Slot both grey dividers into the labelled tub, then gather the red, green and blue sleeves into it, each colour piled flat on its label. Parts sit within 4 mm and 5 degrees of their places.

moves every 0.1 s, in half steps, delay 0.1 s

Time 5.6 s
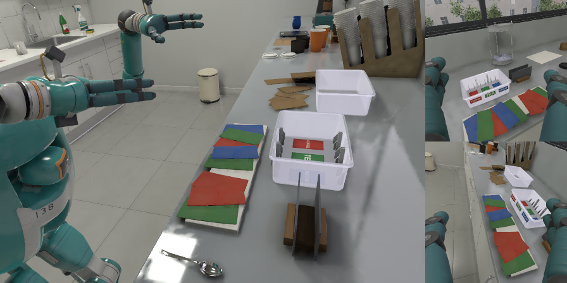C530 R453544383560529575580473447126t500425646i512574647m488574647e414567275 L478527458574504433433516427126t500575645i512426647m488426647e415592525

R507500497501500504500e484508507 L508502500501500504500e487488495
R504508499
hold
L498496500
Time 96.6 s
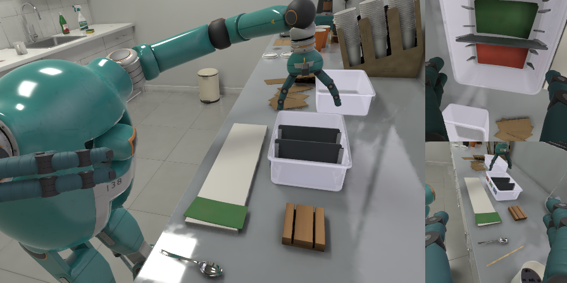C530 R452543324565529570576475440126t500425646i512574647m488574647e387596280 L561579431517598493407518532126t500578644i512423645m488423645e508539493

L414502433496502483500
L414504431496502483500
L414504431496500483500
L416504431496500485500
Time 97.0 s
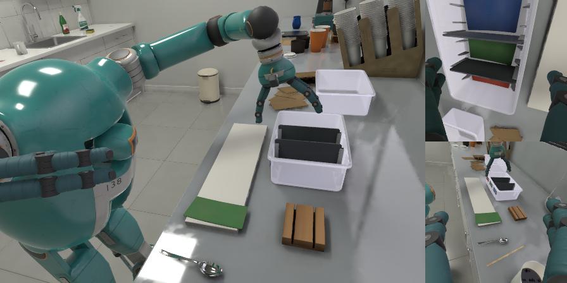C530 R452543324565530570576475440126t500425646i512574647m488574647e387596280 L542579416530595490410531532126t500579643i512422644m488422644e507537493

L418506431495502489500
L420510430497502494500
L422514428500500500500
L427518425501500506500e515496411
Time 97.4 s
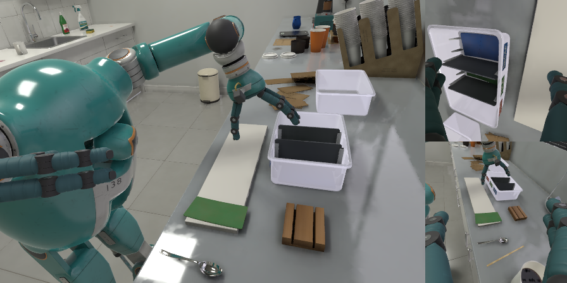C530 R452543324565530570576475440126t500425646i512574647m488574647e387596280 L524580401538591487414540531126t500579643i512422644m488422644e511537482

L429522423503500510500e510498404
L431526421504500517500e506506402
L435526422506500519500
L437526424506500519500
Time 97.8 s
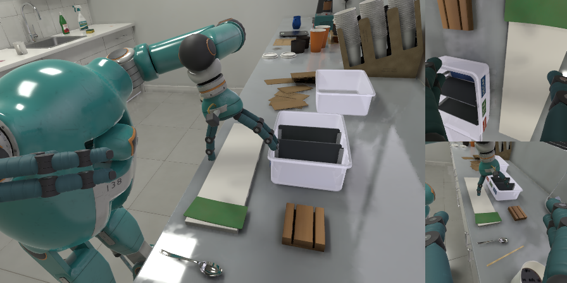C530 R452543324565530570576475440126t500425646i512574647m488574647e387596279 L508585385531594489411533532126t500579643i512422644m488422644e513537462

L440524428504500519500
L454522444502500514500
L470514464503500510500
L484506482
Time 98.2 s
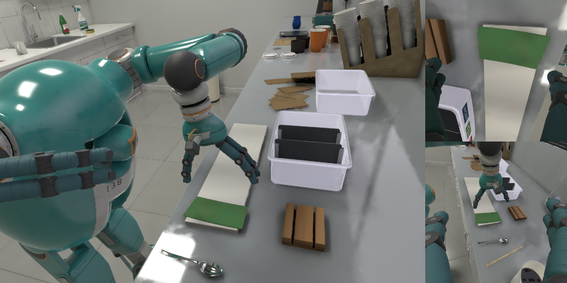C530 R452543324565530570576475440126t500425646i512574647m488574647e387596279 L495591370519598493408520532126t500579643i512422644m488422644e511540443

hold
hold
hold
L500518502500502502500
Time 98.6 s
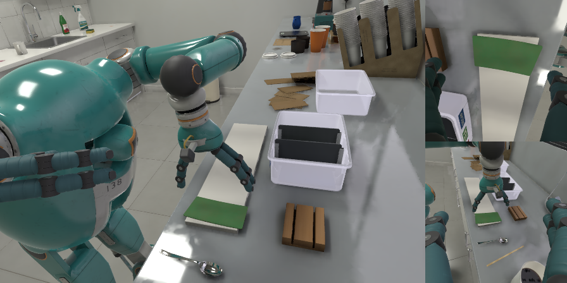C530 R452543324565530570576475440126t500425646i512574647m488574647e387596279 L493591367516598494407517533126t500579643i512422644m488422644e510540440

L500538504
L499562510501504504500
L497572510501506504500
L497566508502504502500
